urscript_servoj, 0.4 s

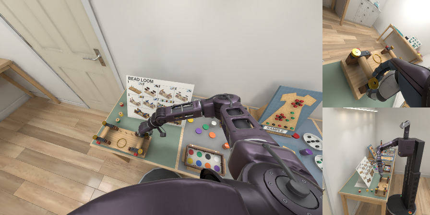R joints 63 29 -104 104 68 -35 -13, 364 44 89, 0 0 -100, -1 100 0, 32, tips 12 17 104, 20 61 105, 6 61 105, -9 34 51, -18 33 47. Torso joints 788. Base. Head -8 55. Camera 123 -12 699, 57 -8 -82, -14 -99 0
servoj([1.1081, 0.5077, -1.8175, 1.8080, 1.1790, -0.6083, -0.2263])
rq_move(155)
set_thumb([0.012, 0.017, 0.104])
set_index([0.020, 0.061, 0.105])
set_middle([0.006, 0.061, 0.105])
set_ring([-0.009, 0.034, 0.051])
set_little([-0.018, 0.033, 0.047])
set_torso([0.788])
set_base([0.000, 0.000, 0.0000])
set_head([-0.1406, 0.9593])

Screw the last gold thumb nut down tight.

servoj([1.1584, 0.3227, -1.7911, 1.4651, 1.8842, -1.0024, -1.4346])
rq_move(156)
set_thumb([0.012, 0.018, 0.104])
set_middle([0.006, 0.062, 0.106])
set_ring([-0.009, 0.034, 0.053])
set_little([-0.018, 0.034, 0.047])
set_base([0.000, 0.000, -0.0002])
set_head([-0.1432, 0.9576])
